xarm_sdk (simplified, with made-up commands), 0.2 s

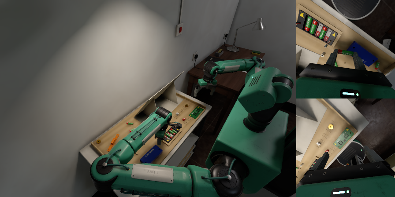R 355 -330 196, 1 0 -100, -69 -73 -1, 110. L 416 105 99, 1 1 -100, -33 94 0, 48. Camera 137 567 882, 47 -59 -65, -79 -62 -1
right.set_servo_cartesian([355.2, -329.7, 196.3, -179.5, -0.2, -43.3])
right.set_gripper_position(850)
left.set_servo_cartesian([416.4, 104.7, 98.8, 179.8, 0.9, -160.9])
left.set_gripper_position(373)

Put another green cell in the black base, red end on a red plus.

right.set_servo_cartesian([354.9, -329.7, 195.9, -179.6, -0.2, -43.2])
left.set_servo_cartesian([385.6, 79.0, 99.1, 180.1, 0.4, -141.4])
left.set_gripper_position(335)
